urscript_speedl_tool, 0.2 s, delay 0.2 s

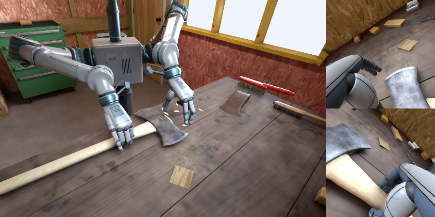R -115 452 461, 0 100 1, 62 1 -78, 35, tips 13 18 122, 21 69 123, 4 67 123, -13 66 119, -28 100 99. L 65 388 522, -10 99 -9, -73 -1 68, 92, tips 15 6 122, 23 -100 120, 6 -101 123, -9 -31 78, -18 -32 70. Camera 1437, 2 57 82, 100 -4 0

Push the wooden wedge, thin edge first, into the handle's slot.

speedl(in_tool([0.000, 0.000, 0.000, 0.00, 0.00, 0.00]), a=5) # right
rq_move(199) # right
set_thumb([0.000, 0.000, 0.000]) # right
set_index([0.000, 0.000, 0.000]) # right
set_middle([0.000, 0.000, 0.000]) # right
set_ring([0.000, 0.000, 0.000]) # right
set_little([0.000, 0.000, 0.000]) # right
speedl(in_tool([0.155, -0.155, 0.050, 0.05, 0.49, -0.46]), a=5) # left
rq_move(4) # left
set_thumb([0.000, 0.000, 0.000]) # left
set_index([0.000, 0.000, 0.000]) # left
set_middle([0.000, 0.000, 0.000]) # left
set_ring([0.000, 0.000, 0.000]) # left
set_little([0.000, 0.000, 0.000]) # left
